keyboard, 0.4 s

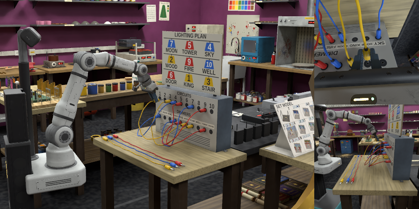R -11 504 2393, 39 87 31, -62 0 79, 16. Base. Camera 1587, 0 22 98, 100 0 0

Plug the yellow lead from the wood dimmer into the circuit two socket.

> d12 f2 w7 x16
